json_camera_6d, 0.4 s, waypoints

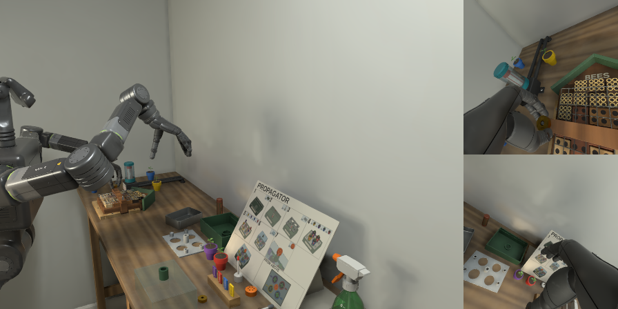R -208 -2 1342, 1 97 25, 93 -10 35, 96, tips 15 -12 123, 21 106 124, 4 106 125, -13 107 122, -28 104 102. L -573 148 1959, 0 97 25, -42 22 -88, 19, tips 17 -28 125, 24 -61 126, 6 -63 125, -10 -43 56, -22 -41 51. Base. Camera 713, -1 -97 -25
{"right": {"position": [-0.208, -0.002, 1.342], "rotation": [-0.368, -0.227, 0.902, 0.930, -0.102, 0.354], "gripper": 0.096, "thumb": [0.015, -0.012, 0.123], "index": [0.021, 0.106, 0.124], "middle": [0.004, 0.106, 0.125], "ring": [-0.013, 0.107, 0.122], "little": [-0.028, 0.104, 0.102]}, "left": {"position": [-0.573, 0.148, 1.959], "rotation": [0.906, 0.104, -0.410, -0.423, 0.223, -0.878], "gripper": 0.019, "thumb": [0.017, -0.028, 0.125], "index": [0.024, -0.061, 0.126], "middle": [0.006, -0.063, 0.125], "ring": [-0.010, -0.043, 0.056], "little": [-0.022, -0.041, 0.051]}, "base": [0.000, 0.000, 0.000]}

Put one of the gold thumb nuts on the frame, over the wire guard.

{"right": {"position": [-0.207, -0.002, 1.343], "rotation": [-0.368, -0.227, 0.902, 0.930, -0.100, 0.354], "gripper": 0.096, "thumb": [0.015, -0.012, 0.123], "index": [0.021, 0.106, 0.124], "middle": [0.004, 0.106, 0.125], "ring": [-0.013, 0.107, 0.122], "little": [-0.028, 0.104, 0.102]}, "left": {"position": [-0.575, 0.150, 1.958], "rotation": [0.389, 0.224, -0.894, -0.921, 0.103, -0.375], "gripper": 0.004, "thumb": [0.017, -0.043, 0.121], "index": [0.023, -0.053, 0.123], "middle": [0.006, -0.056, 0.123], "ring": [-0.011, -0.042, 0.056], "little": [-0.021, -0.041, 0.052]}, "base": [0.000, 0.000, 0.000]}
